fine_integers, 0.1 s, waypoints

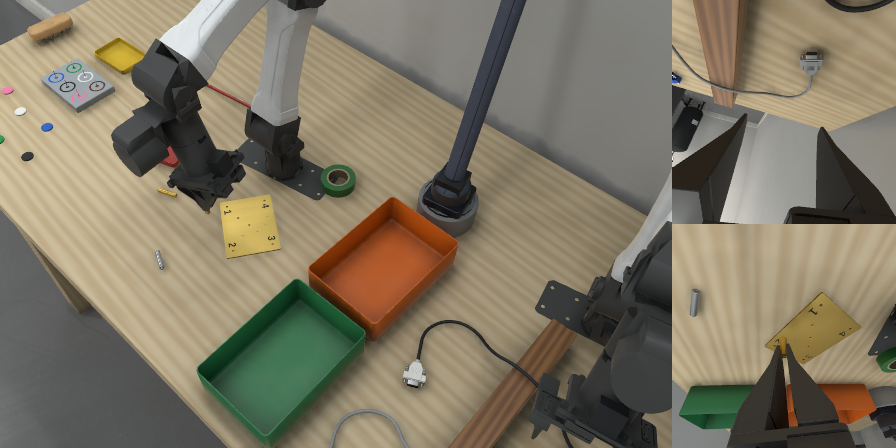R 242 -320 68, -1 30 -96, -100 -9 -1, 7. L 324 305 126, 58 -2 -81, -2 100 -3, 75. Camera 660 209 856, -50 -33 -80, -54 84 -1
24163,-32005,6794,-21564,19574,3122,671,32413,30497,12618,-369,25181,-340,7500

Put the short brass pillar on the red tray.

24465,-34658,7054,-20073,20888,2912,190,32414,30493,12618,-367,25181,-340,7500
